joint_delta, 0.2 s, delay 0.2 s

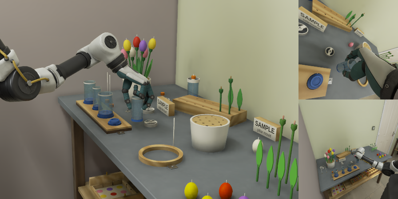R joints 18 14 86 -17 -83 45, 490 -418 97, -9 -7 -99, 64 -76 0, 31, tips 15 24 124, 24 70 126, 6 70 125, -10 42 56, -22 42 51. Torso joints 443. Base. Camera -611 -1218 523, 79 54 -29, 57 -82 1

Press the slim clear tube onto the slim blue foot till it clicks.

R517372507342425572485t503529491i498485496m500485495r500501499l501499500 B500500500
